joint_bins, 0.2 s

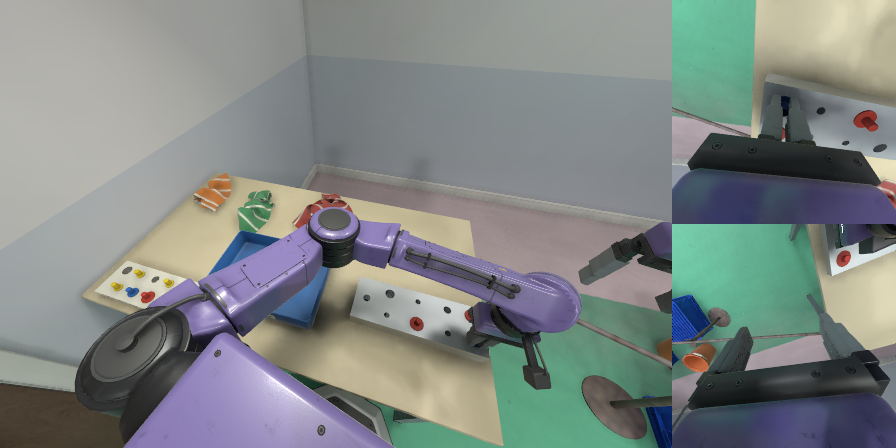R joints 152 47 33 97 -22 -101 59, 498 -312 1040, 0 0 -100, 0 100 0, 94. L joints 84 -11 91 77 -60 -110 136, 388 -170 855, 0 0 -100, -21 98 0, 11. Torso joints 675. Base. Head 28 48. Camera 119 37 1389, 59 31 -74, 47 -88 0

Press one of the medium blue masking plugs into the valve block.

128 128 128 128 128 128 128 255 128 128 128 128 128 128 128 71 128 128 128 128 128 128
